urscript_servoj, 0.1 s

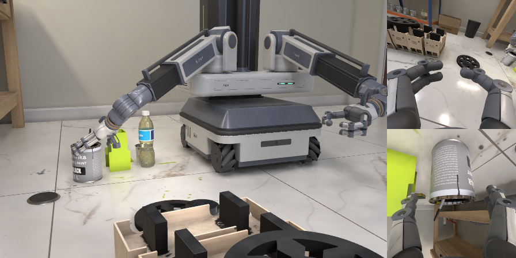R joints 60 65 119 -52 -71 17, 143 -696 132, -62 -42 -67, 56 -83 0, 126, tips 0 -75 145, 12 74 147, -12 74 146. L joints -1 72 211 80 -76 -6, 689 -80 266, 16 -96 -24, -97 -20 15, 29, tips 0 24 129, 12 -22 131, -12 -23 131. Torso joints 12. Camera 1467 -764 454, -93 32 -20, 33 94 0
servoj([1.0486, 1.1387, 0.119, -0.9063, -1.2364, 0.2919]) # right
rq_move(0) # right
set_thumb([0.000, -0.075, 0.145]) # right
set_index([0.012, 0.074, 0.147]) # right
set_middle([-0.012, 0.074, 0.146]) # right
servoj([-0.0258, 1.2548, 0.211, 1.3960, -1.3198, -0.1118]) # left
rq_move(196) # left
set_thumb([0.000, 0.024, 0.129]) # left
set_index([0.012, -0.022, 0.131]) # left
set_middle([-0.012, -0.023, 0.131]) # left
set_torso([0.012])

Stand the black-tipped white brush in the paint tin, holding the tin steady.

servoj([0.9946, 1.2058, 0.103, -0.8784, -1.3190, 0.2693]) # right
set_thumb([0.000, -0.076, 0.145]) # right
set_index([0.012, 0.074, 0.146]) # right
set_thumb([0.000, 0.024, 0.130]) # left
